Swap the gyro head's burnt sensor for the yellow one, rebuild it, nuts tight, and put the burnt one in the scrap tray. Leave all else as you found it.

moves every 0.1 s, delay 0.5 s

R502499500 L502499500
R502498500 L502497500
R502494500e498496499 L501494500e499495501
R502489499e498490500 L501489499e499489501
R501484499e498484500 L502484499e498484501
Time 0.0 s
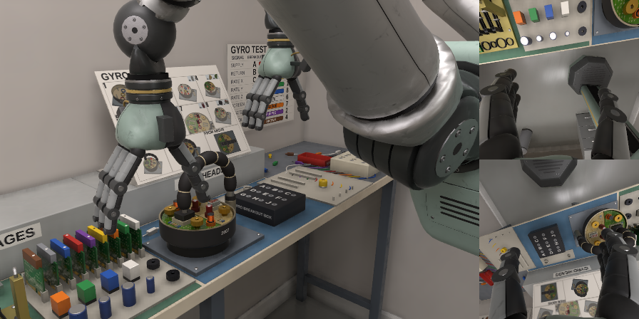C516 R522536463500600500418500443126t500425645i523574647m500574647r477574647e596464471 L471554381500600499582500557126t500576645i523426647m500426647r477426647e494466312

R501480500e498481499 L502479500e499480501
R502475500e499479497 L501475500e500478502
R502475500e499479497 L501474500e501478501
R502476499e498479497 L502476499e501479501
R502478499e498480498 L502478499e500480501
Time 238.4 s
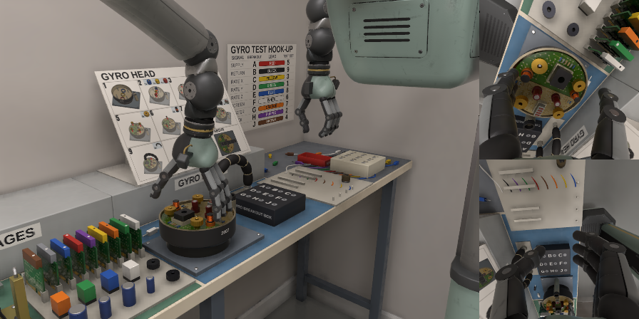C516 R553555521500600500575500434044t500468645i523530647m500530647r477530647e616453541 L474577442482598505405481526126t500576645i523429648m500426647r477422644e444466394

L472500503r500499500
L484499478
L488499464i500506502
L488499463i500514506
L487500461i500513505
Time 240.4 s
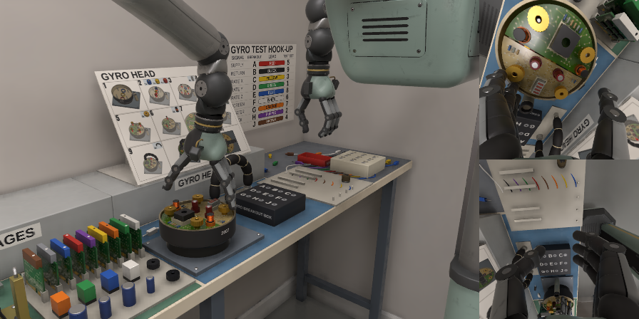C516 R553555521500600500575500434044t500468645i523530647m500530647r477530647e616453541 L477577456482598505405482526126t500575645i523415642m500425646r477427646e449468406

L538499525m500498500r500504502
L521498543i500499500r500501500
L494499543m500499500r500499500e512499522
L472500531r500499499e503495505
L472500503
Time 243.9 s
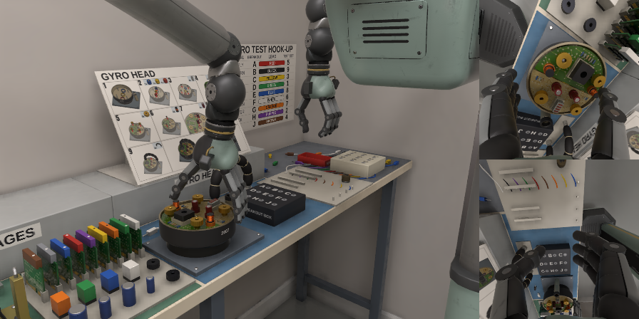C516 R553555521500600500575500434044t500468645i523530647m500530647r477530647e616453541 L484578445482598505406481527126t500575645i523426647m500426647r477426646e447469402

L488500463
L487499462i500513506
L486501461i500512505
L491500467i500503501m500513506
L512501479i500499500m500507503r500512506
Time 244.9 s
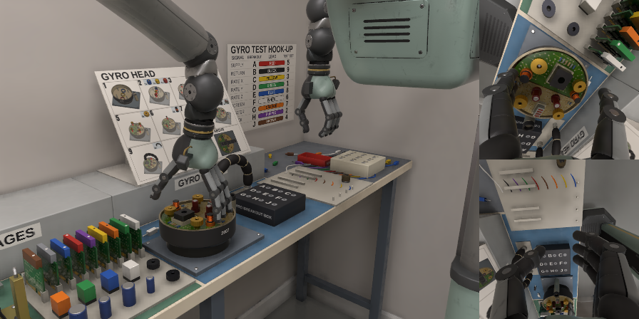C516 R553555521500600500575500434044t500468645i523530647m500530647r477530647e616453541 L474577443482598505405481526126t500576645i523428648m500426647r477421644e444467394

L472500503e493496489
L484500476
L488499463
L488499463i500514507
L486500461i500512505m500507503
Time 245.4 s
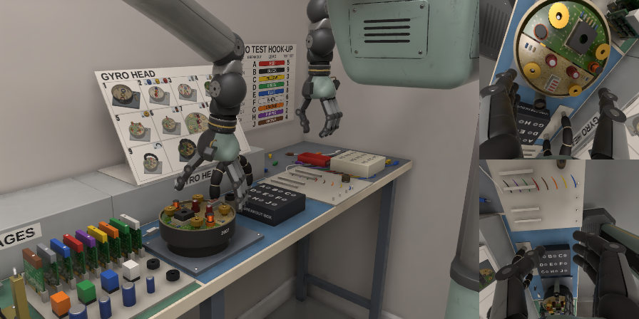C516 R553555522500600500575500434044t500468645i523530647m500530647r477530647e616453541 L483577460481598505406481527126t500575645i523426647m500426646r477425647e452469411

L491500466i500503501m500513506
L512501478r500511505
L536501500i500498499m500502501r500511505
L537499526m500499499r500503501e521506544
L521498543i500499500m500498499e521500541
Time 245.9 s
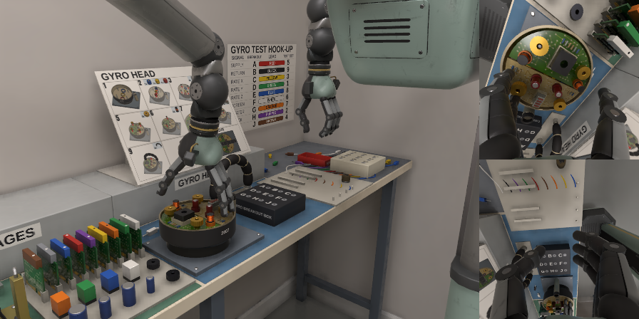C516 R553555521500600500575500434044t500468645i523530647m500530647r477530647e616453541 L476577450483598506405482525126t500575645i523426647m500418643r477421645e446467401

L494499544i500499500
L472499532r500499500
L473499503r500499500
L484499477
L488499464i500507503
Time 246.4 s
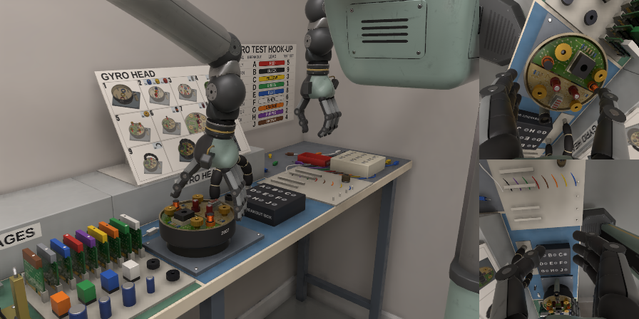C516 R552555521500600500575500434044t500468645i523530647m500530647r477530647e616453541 L485578450482598506406481527126t500575645i523427647m500427647r477427647e448469405

L488500462i500514506
L486502460i500513506m500506503
L490502465i500504501m500512505e491497476
L507500475i500499500m500507503r500507503e498497497
L525496491m500502501r500508503
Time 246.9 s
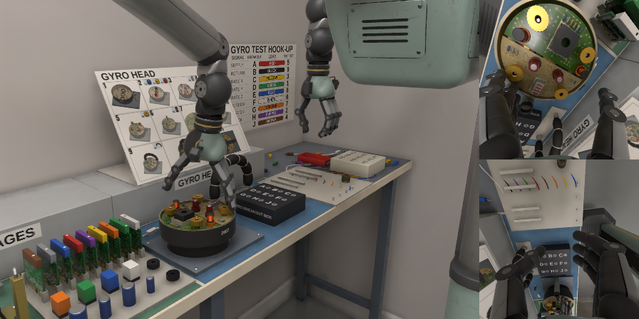C516 R553555521500600500575500434044t500468645i523530647m500530647r477530647e616453541 L477578456482598505405482526126t500575645i523415642m500424646r477426647e449468406

L525486505i500498499m500499500r500503501
L514480511500499501500
L504487508500489499500r500499500
L498496503501478497500
L493500501502469495500
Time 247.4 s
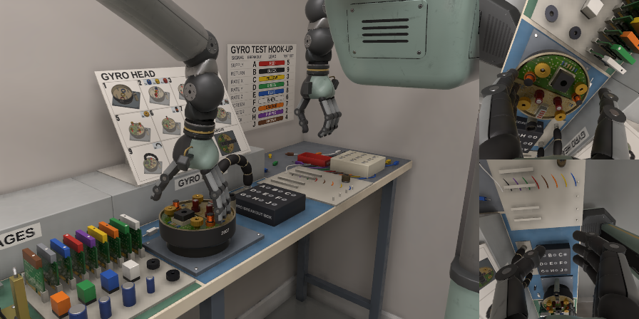C516 R552555520501600500575500434044t500468645i523530647m500530647r477530647e616453541 L476577441483598505405482527126t500576645i523427647m500428647r477425646e443466394

Re497500500 L492500501501462495500e497505493
L493499502500460495500e498505496
L494499503500460496500e498504496
L494500503500459497500e500495500
Re497499500 L493500502499459497500e501496502
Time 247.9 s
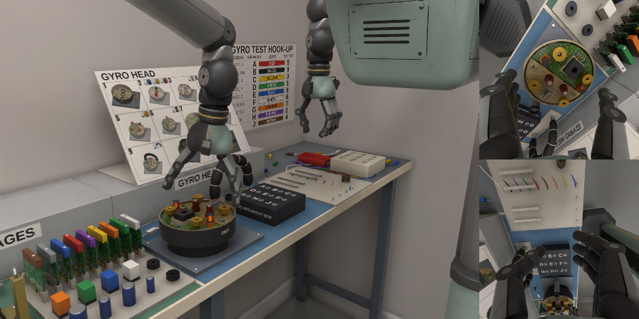C516 R553555521500600500575500434044t500468645i523530647m500530647r477530647e616453541 L481571446484599503401484504126t500575645i523426646m500426647r477426647e446464400

L493499502498459498500e499503501
L493500502497459499500e500502503
L493499502496460499500e502496506
L493499503496460500500e502493507
L493499503495460501500e503496508
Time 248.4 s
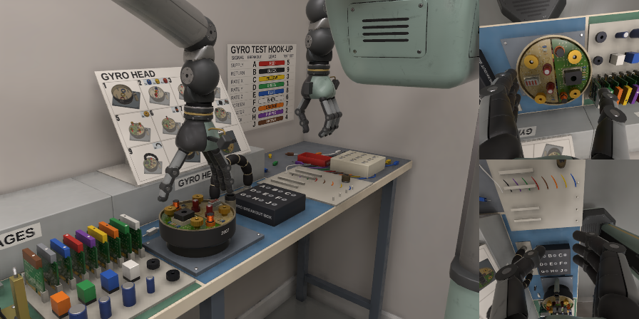C516 R553555521500600500575500434044t500468645i523530647m500530647r477530647e616453541 L477571448493600495426491434126t500575645i523426646m500426647r477426647e445465398

L493500502495462501500e502502505
L495499501496470501500e501503503
L497499499497481501500e501501503
L499499499498490500500
hold
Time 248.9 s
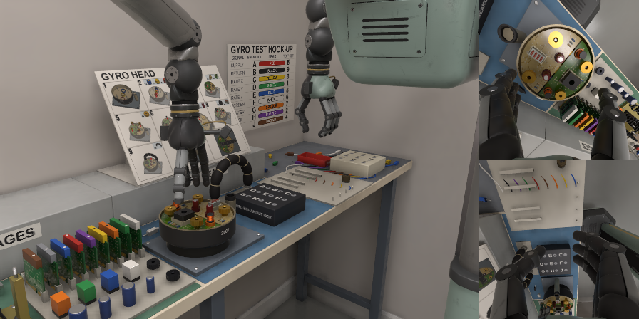C516 R553555521500600500575500434044t500468645i523530647m500530647r477530647e616452541 L473571449501599486494486401126t500575645i523426646m500426647r477426647e446464400

L500499499
hold
hold
hold
L502508496
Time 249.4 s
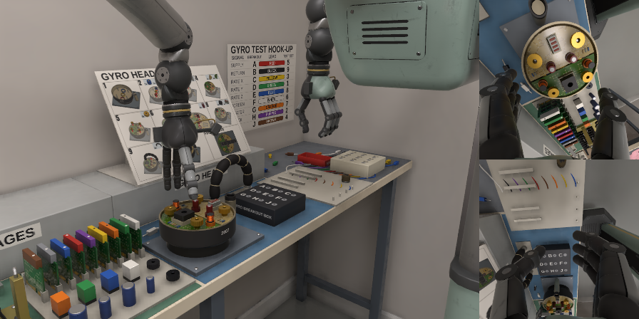C516 R553555521500600500575500434044t500468645i523530647m500530647r477530647e616453541 L471571450507598482534480408126t500575645i523426646m500426647r477426647e447465401

L503516492501499501500
L502515482
L503508474500499500500e493502486
L514503486
L525500504
L532500512
L540499515
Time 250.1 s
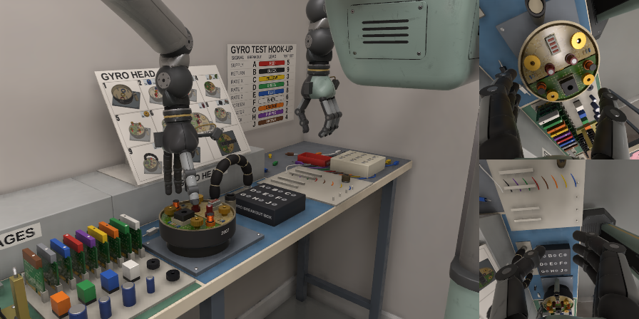C516 R553555521500600500575500434044t500468645i523530647m500530647r477530647e616453541 L472575449506598482534481408126t500575645i523426646m500426647r477426647e446467401

L537499510i500512506
L534499511i500506503m500509504
L510499519i500502501m500510504e512499521
L480499524i500499500m500503501r500511504
L459499511r500504501
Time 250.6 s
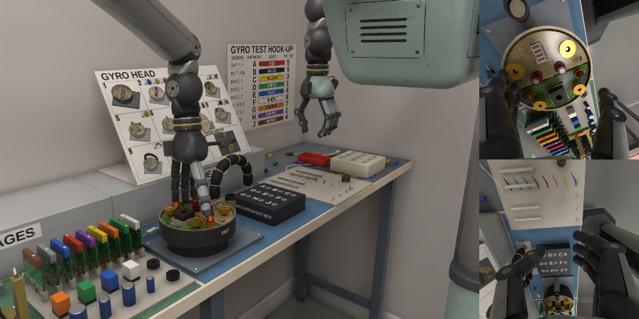C516 R552555521501600500575500434044t500468645i523530647m500530647r477530647e616452541 L479577446506598483537482409126t500575645i523416642m500426647r477426647e446469401

L453500488m500499499r500501500
L467500465r500499500
L489500454m500499500
L511499474e494497486
L525499500
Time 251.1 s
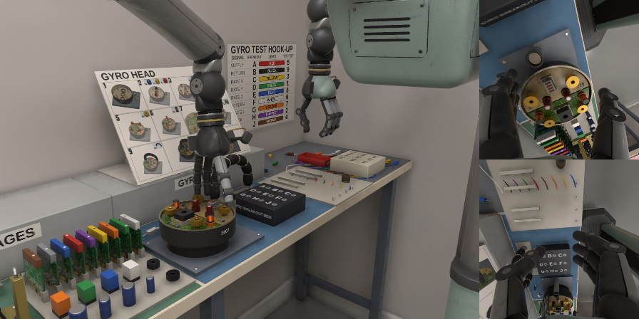C516 R553555521500600500575500434044t500468645i523530647m500530647r477530647e616452541 L486577456506598482536481408126t500576645i523427647m500427647r477425647e452470411

L532499513i500501500
L541499516i500506502
L538499511i500513505
L535499511m500509504
L510499520i500501501m500510504
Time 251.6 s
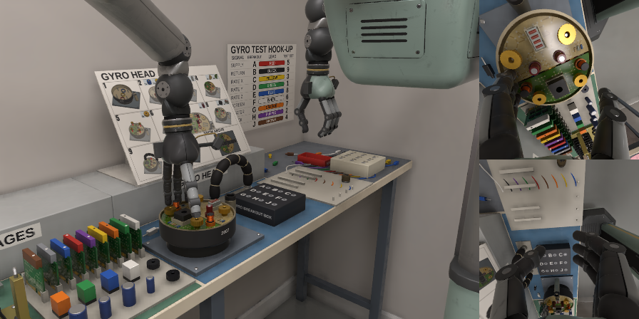C516 R552554520500600500575500434044t500468645i523530647m500530647r477530647e616453541 L474578442507598483536482408126t500575645i523425647m500426647r477426647e445468397

L480500525i500499500m500503501r500511505
L459500512r500505502e499494500
L454500488m500499500r500501501e489490482
L468499465r500499500
L489500454m500499500
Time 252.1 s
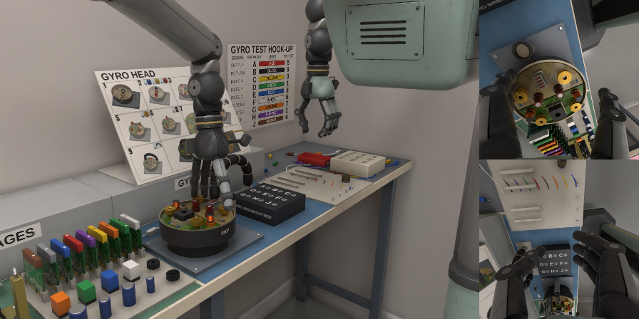C516 R553555521500600500575500434044t500468645i523530647m500530647r477530647e616453540 L489577450506598483537482409126t500575645i523427647m500424646r477417643e450471408

L510499473
L525499500
L533499513
L541499516
L538500511i500512506e513504526
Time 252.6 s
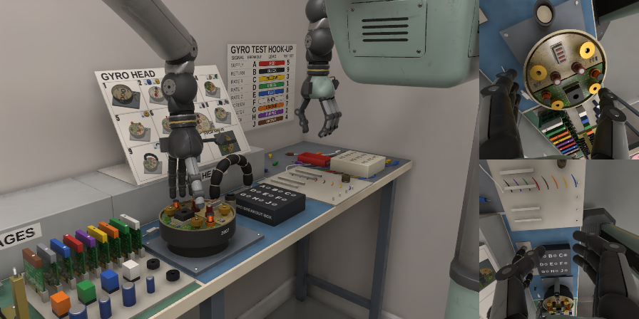C516 R552555521500600500575500434044t500468645i523530647m500530647r477530647e616452541 L473578450507598482535481408126t500575645i523426647m500426647r477426647e447468403

L535499512i500507503m500510504
L510499520i500502501m500510504r500505502
L480500525m500503501r500511504
L460500511i500499499r500505501
L454500488r500501500
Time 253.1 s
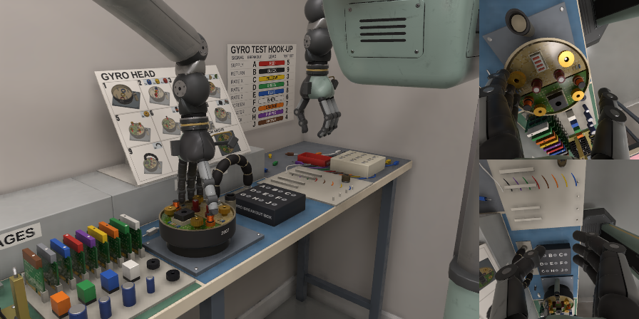C516 R552555521501600500575500434044t500468645i523530647m500530647r477530647e616452541 L482578447506598483538482409126t500575645i523421644m500417643r477426647e447470403

L468500465m500499500e482492468
L489499455
L511499474
L525499500
L532499513
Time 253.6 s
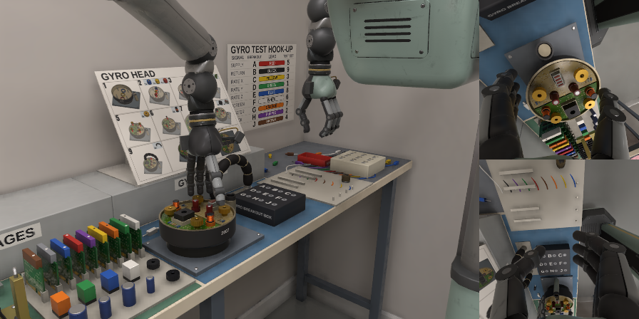C516 R553555521500600500575500434044t500468645i523530647m500530647r477530647e616452541 L481578456506598482535481408126t500576645i523427647m500427647r477427647e451470410

L541499516i500506503
L538500511i500512506
L535499512m500509504
L510499520i500502501m500510504e512501520
L480500525i500499500m500503501r500510505e509497517
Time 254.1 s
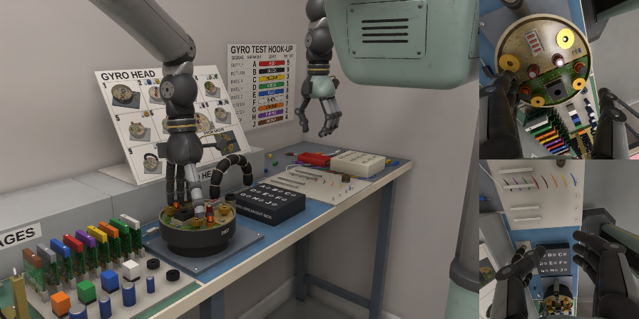C516 R552554520500600500575500434044t500468645i523530647m500530647r477530647e616453540 L475578443505598483537482409126t500575645i523421644m500426647r477426647e445468399

L459500512r500504502e499494500
L455500488e488494481
L468500465e482494466
L489500453r500499500
L511499474m500499500
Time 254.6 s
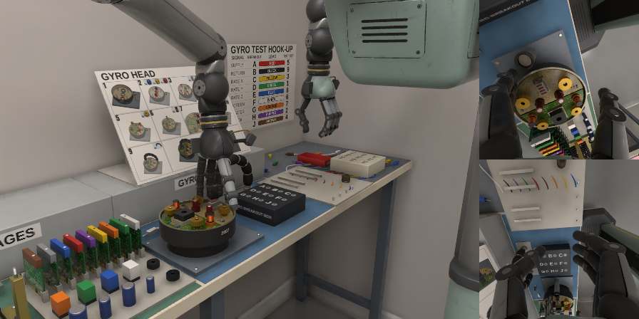C516 R553555521500600500575500434044t500468645i523530647m500530647r477530647e616452541 L489578453506598482536482409126t500576645i523427647m500426647r477423645e451471410

L525499500
L532499514i500501500
L541499517r500501500
L539500511i500512505
L535499511m500509504e513503524
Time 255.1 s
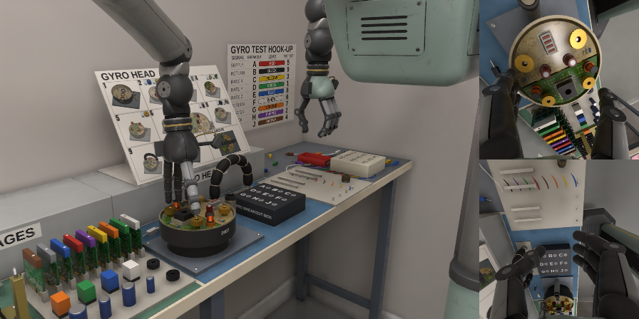C516 R552555521500600500575500434044t500468645i523530647m500530647r477530647e616452541 L472578444507598482535481408126t500575645i523426647m500427647r477426647e445468398

L510499519i500502501m500510504e512500522
L483499526i500499500m500503501r500511505e510498516
L481499520r500505502
L492500507m500499499r500501500
hold
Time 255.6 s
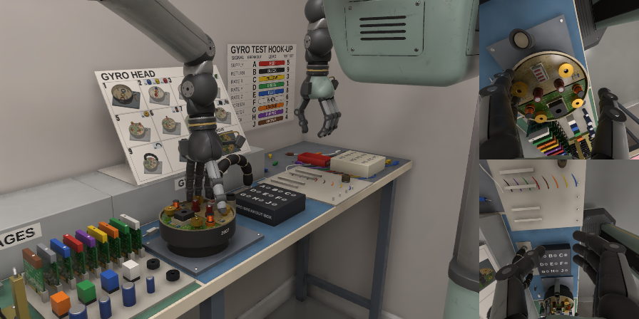C516 R552555521500600500575500434044t500468645i523530647m500530647r477530647e616452541 L486578449505598483538482409126t500575645i523425646m500419644r477421645e449471406

hold
Lm500499500
hold
L489499495
L468500487
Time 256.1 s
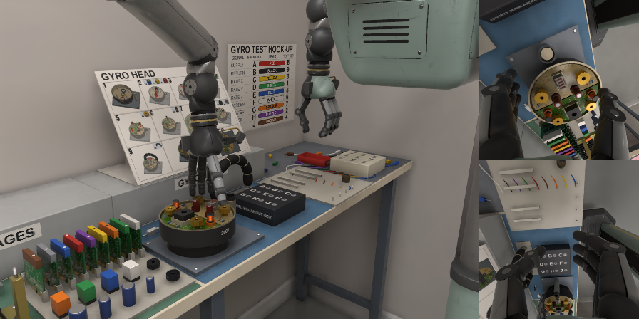C516 R553555521500600500575500434044t500468645i523530647m500530647r477530647e616452541 L484578458507598482535481408126t500575645i523426647m500427647r477427647e453470412

L464500472
L479500455e481493464
L500499462e488495474
L519499489
L529500508
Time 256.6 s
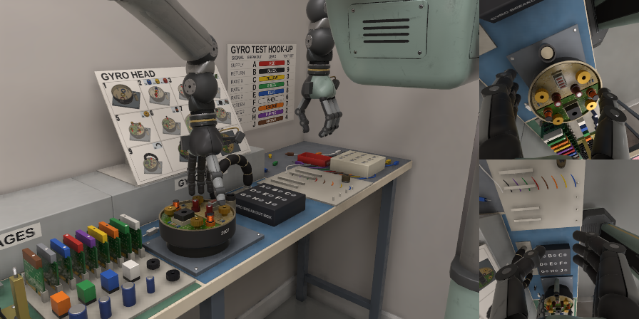C516 R553555521500600500575500434044t500468645i523530647m500530647r477530647e616453541 L483578457506598482535481408126t500575645i523426647m500426647r477426647e452470411

L537499515i500505502
L539499512i500512505
L539499511i500510504m500506502
L521499515i500502501m500511505
L495500524m500505502r500510505e512497521
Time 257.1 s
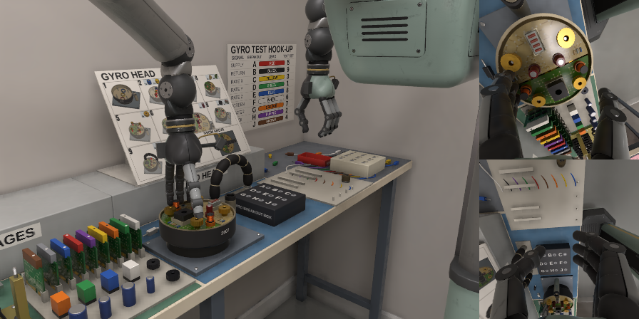C516 R552554520500600500575500434044t500468645i523530647m500530647r477530647e616452541 L474578443506598483537482409126t500575645i523422645m500426647r477426646e445468399

L468500520m500501501r500508504e504495508
L454499500m500499500r500502501e492495488
L460499475e484493472
L477500456
L500499462
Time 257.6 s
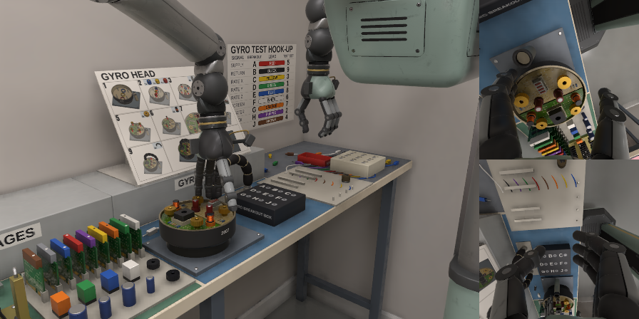C516 R553555521500600500575500434044t500468645i523530647m500530647r477530647e616452541 L490578452506598483536482409126t500576645i523427647m500425646r477420644e451471409

L519499488
L529499509
L537499515
L541499513i500511505
L540499511i500511504m500505502
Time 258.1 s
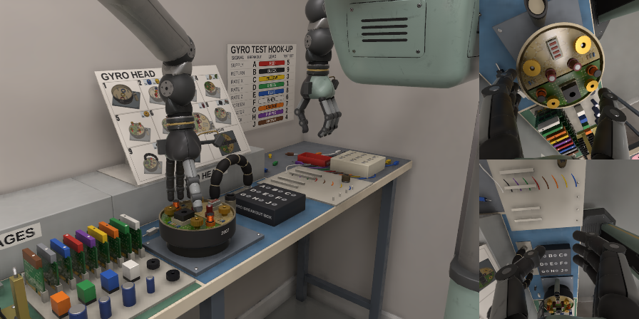C516 R552555521500600500575500434044t500468645i523530647m500530647r477530647e616452541 L472578447507598482535481408126t500575645i523426647m500426647r477427647e446468400

L521499514i500503501m500511504e513501523
L496500525r500510505
L468500520i500498499m500501500r500509504
L454500500r500503501
L460500476r500500499
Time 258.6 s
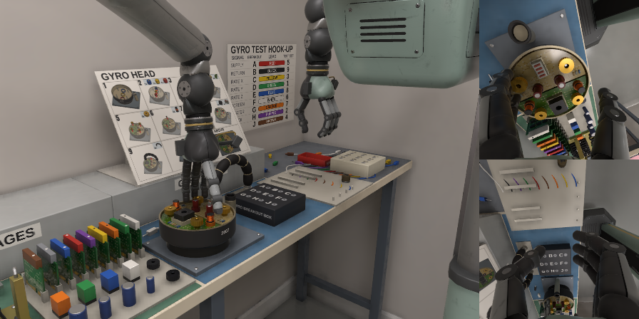C516 R552555521500600500575500434044t500468645i523530647m500530647r477530647e616452541 L485578448506598483537482409126t500575645i523424646m500417643r477426646e448470405

L478499456r500498499e480494464
L501499462e487496475
L519498488r500499500e499501500
L529498508e507504518
L537499515
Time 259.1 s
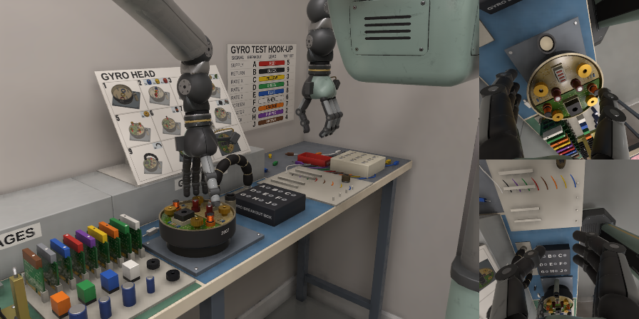C516 R553555521500600500575500434044t500468645i523530647m500530647r477530647e616452541 L478578456506598482535481408126t500576645i523427647m500427647r477428647e451469409

L541500514i500512506
L542499513i500514507
L531498514i500508504
L511494522i500501500m500509504r500508503
L489489518i500498499m500503501r500510504
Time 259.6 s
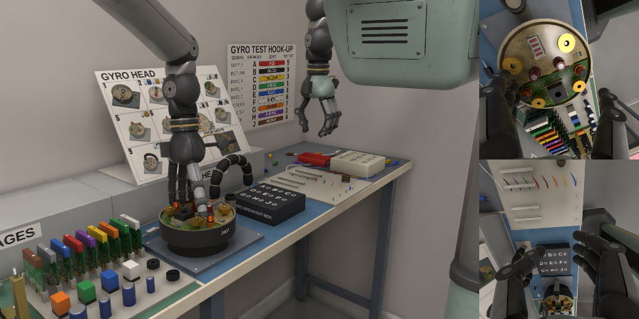C516 R552554520500600500575500434044t500468645i523530647m500530647r477530647e616453540 L477578444506598483538482409126t500575645i523416642m500427647r477426646e446468400

L482483507m500501500r500503501
L486484499m500499500e496486496
L494491497r500499500
hold
hold
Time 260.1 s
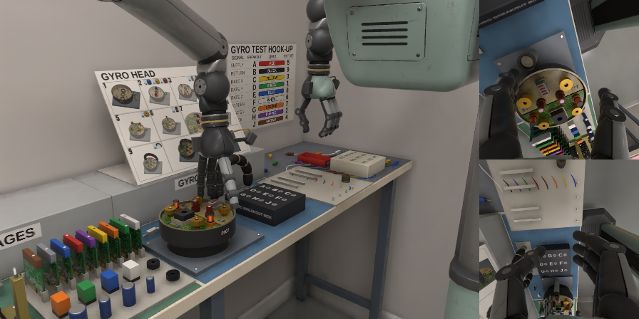C516 R553555521500600500575500434044t500468645i523530647m500530647r477530647e617453540 L490577452506598483537482409126t500576645i523429648m500425646r477422645e452470411

hold
hold
hold
hold
R492499497 L497491496
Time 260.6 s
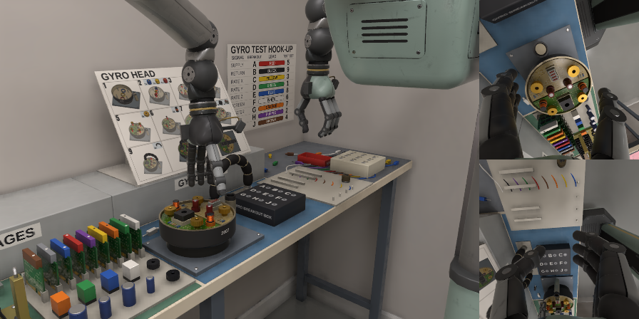C516 R553555521500600500575500434044t500468645i523530647m500530647r477530647e616452541 L484571455507598482535481408126t500575645i523427647m500426647r477426647e451465410

R483500497 L494484491501500500500
R471500496 L484486478502500500500
R460500494 L473492465503500501500
R454500492 L467495460503500501500e482490455
R452501492 L467495459503500501500
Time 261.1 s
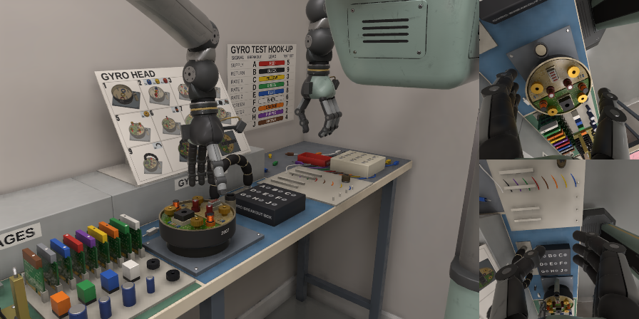C516 R553555521500600500575500434044t500468645i523530647m500530647r477530647e616452541 L485571455506598482535481408126t500575645i523427647m500426647r477426647e451465410

R452501494 L469495459503500502500
R453501494 L469495460503500502500
R453501494 L468494460503500501500
R453501494 L468494460504500501500e499494447
R453502494e456502484 L469495460504500502500e503495449
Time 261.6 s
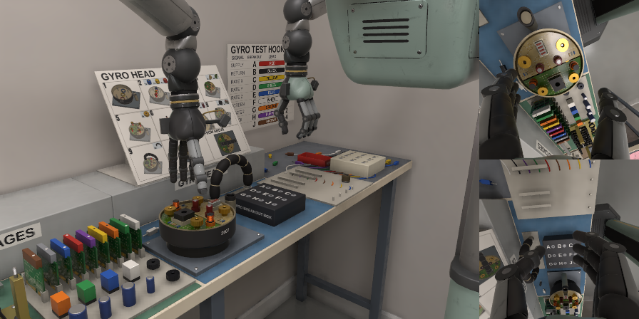C516 R535555519501600500575499434044t500468645i523530647m500530647r477530647e596450542 L474566443505599486535485408126t500575645i523427647m500426647r477426647e443460393

R457505495 L468495460503500502500e505498448
R471512497 L468494459503500501500e509501450
R486516498 L469495460503499501500e512501452
R497511500 L475495467502499502500e511503462
L481495474502500502500e510504471
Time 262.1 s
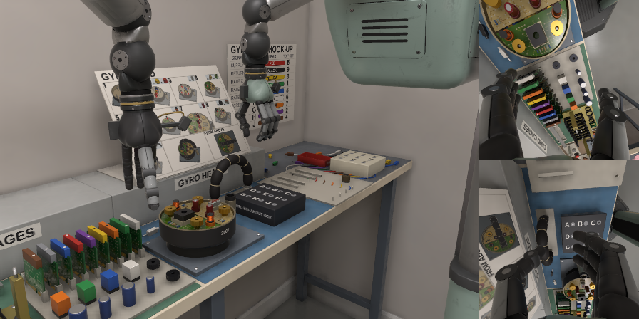C516 R508556516501600500575499434044t500468645i523530647m500530647r477530647e570450536 L455563421503600493536492407126t500575645i523427647m500426647r477426647e439457362

L487496483
L493498490
hold
L500499500
hold
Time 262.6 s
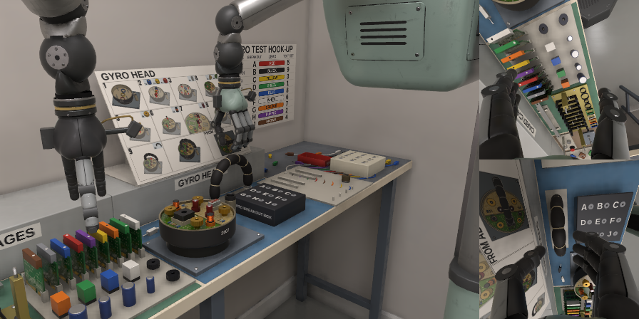C516 R494562514501600500575499434044t500468645i523530647m500530647r477530647e556454531 L438561400501600499536499407126t500575645i523427647m500426647r477426647e444457334

hold
hold
hold
R502500501 L502499501
L503499501
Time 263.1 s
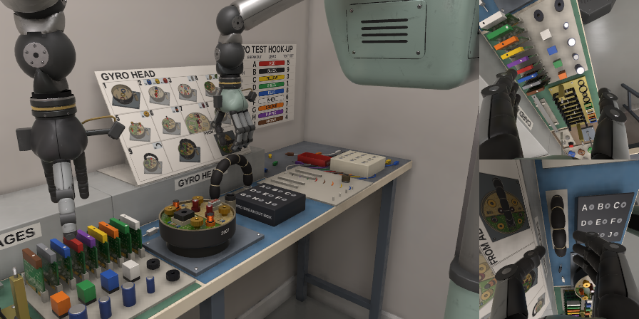C516 R494562515501600500575500434044t500468645i523530647m500530647r477530647e557454531 L434560395500600500536500407126t500575645i523427647m500426647r477426647e446458329

hold
R502499500
hold
hold
R502506500
R503514500
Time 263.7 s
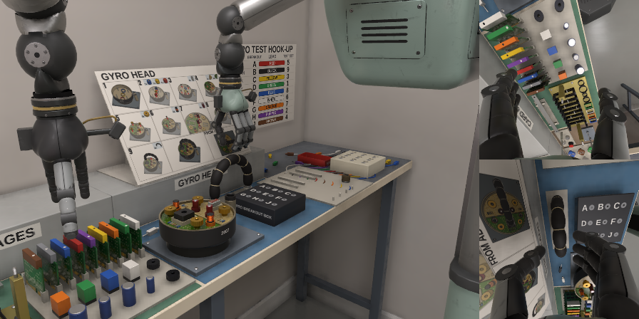C516 R494562515500600500575500434044t500468645i523530647m500530647r477530647e557454531 L434560395500600500536500407126t500575645i523427647m500426647r477426647e446458329

R503518499 L501499501
R502517500
R502515500500500501500
R502512500
R503507500
hold
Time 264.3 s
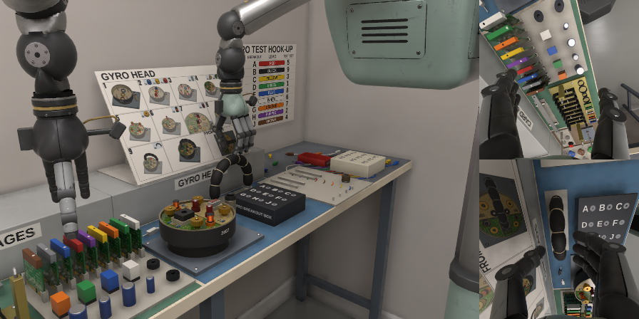C516 R495567515501600500575499434044t500468645i523530647m500530647r477530647e556456531 L434560395500600500536500407126t500575645i523427647m500426647r477426647e446458329

hold
R501499500t500502500i500498500m500498500r500498500
Rt500505500i500495500m500495500r500495500
Rt500505500m500495500
Rt500505500i500495500m500495500r500495500
